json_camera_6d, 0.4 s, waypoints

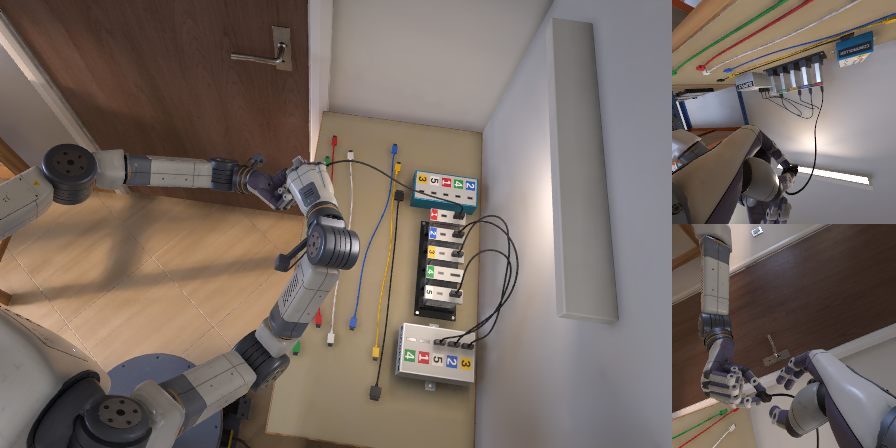R -50 -85 1031, 13 -24 96, -55 -82 -13, 30, tips 15 24 124, 24 70 125, 6 69 125, -10 40 66, -22 40 59. L -60 -102 1103, 71 -33 -62, -55 -81 -20, 0, tips 15 -38 124, 16 -58 125, 7 -46 62, -10 -43 56, -22 -42 51. Base. Camera 2000, 4 -40 -91
{"right": {"position": [-0.050, -0.085, 1.031], "rotation": [-0.825, 0.514, 0.235, -0.551, -0.824, -0.131], "gripper": 0.030, "thumb": [0.015, 0.024, 0.124], "index": [0.024, 0.070, 0.125], "middle": [0.006, 0.069, 0.125], "ring": [-0.010, 0.040, 0.066], "little": [-0.022, 0.040, 0.059]}, "left": {"position": [-0.060, -0.102, 1.103], "rotation": [0.435, -0.486, 0.758, -0.548, -0.811, -0.205], "gripper": 0.000, "thumb": [0.015, -0.038, 0.124], "index": [0.016, -0.058, 0.125], "middle": [0.007, -0.046, 0.062], "ring": [-0.010, -0.043, 0.056], "little": [-0.022, -0.042, 0.051]}, "base": [0.000, 0.000, 0.000]}

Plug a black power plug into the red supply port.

{"right": {"position": [-0.053, -0.092, 1.044], "rotation": [-0.824, 0.519, 0.230, -0.555, -0.819, -0.142], "gripper": 0.030, "thumb": [0.015, 0.024, 0.124], "index": [0.024, 0.069, 0.125], "middle": [0.006, 0.070, 0.125], "ring": [-0.010, 0.041, 0.066], "little": [-0.021, 0.040, 0.059]}, "left": {"position": [-0.061, -0.099, 1.102], "rotation": [0.432, -0.549, 0.715, -0.575, -0.779, -0.251], "gripper": 0.000, "thumb": [0.017, -0.049, 0.120], "index": [0.017, -0.048, 0.122], "middle": [0.007, -0.045, 0.063], "ring": [-0.010, -0.043, 0.056], "little": [-0.022, -0.042, 0.051]}, "base": [0.000, 0.000, 0.000]}
